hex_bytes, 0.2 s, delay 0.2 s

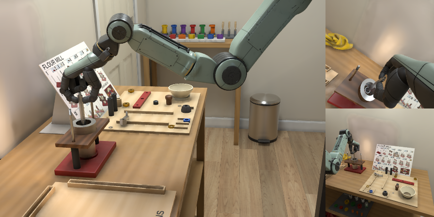R -261 388 1074, -6 100 0, -97 -6 22, 2, tips 22 40 128, 24 70 131, 8 54 75, -13 51 67. Base. Camera 582, -1 36 93, 100 3 0

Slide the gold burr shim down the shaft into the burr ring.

800800800800800800DCC8017F37FB8008298018007EA8548007F582D800800800
